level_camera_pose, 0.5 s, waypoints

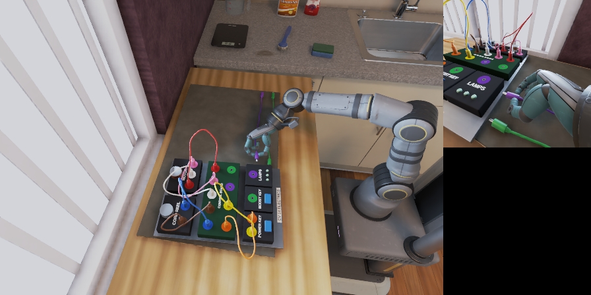R 107 692 495, -6 78 -63, -100 0 10, 1, tips 14 28 90, 16 47 92, 5 37 54. Base. Camera 1623, 0 79 61, 100 1 0
R527673374494578437400500510001t500500500i500500500m500500500 B500500500

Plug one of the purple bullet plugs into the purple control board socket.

R526669373493581441400495505000t501506497i501494497m500500499
